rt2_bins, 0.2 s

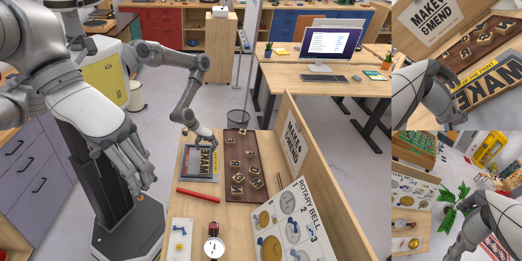R 596 -314 1484, 0 0 -100, 100 0 0, 104, tips 9 -10 133, 25 112 135, 7 113 135, -11 113 131. L 402 329 913, 0 0 -100, -86 -51 0, 61, tips 12 -11 134, 26 -88 135, 7 -89 135, -11 -45 63. Base. Camera 852 -476 1776, -42 66 -62, 84 54 0

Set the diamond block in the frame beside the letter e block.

0 128 128 128 128 128 128 0 128 128 128 128 128 128 128 128 128 128 128 128 134 146 141 128 128 149 75 128 129 128 128 126 128 128 126 128 128 129 131 128 128 128
